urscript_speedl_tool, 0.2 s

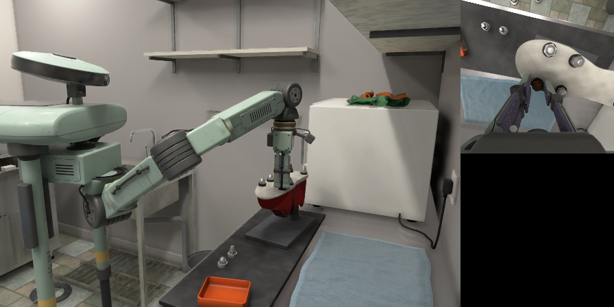R 154 287 986, 0 100 0, 26 0 97, 24. Base. Camera 1406, 0 21 98, 100 0 0

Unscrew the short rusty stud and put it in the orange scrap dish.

speedl(in_tool([0.000, 0.000, 0.000, -0.01, 0.01, 1.95]), a=5)
rq_move(204)
set_base([0.000, 0.000, 0.00])
